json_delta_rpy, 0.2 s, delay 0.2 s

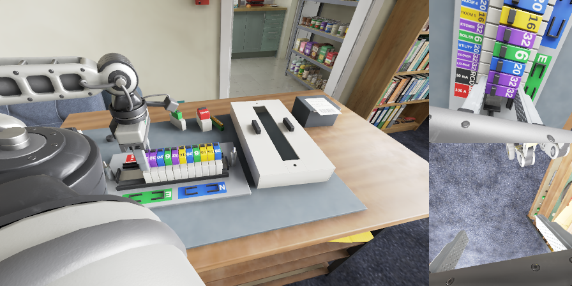R 298 -357 300, 0 0 -100, 0 100 0, 110. L 190 430 78, 0 0 -100, -53 -85 0, 42. Base. Head 49 40. Camera 97 64 411, 51 57 -64, 75 -66 0

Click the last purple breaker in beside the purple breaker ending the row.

{"left": {"grip": 0.50}}
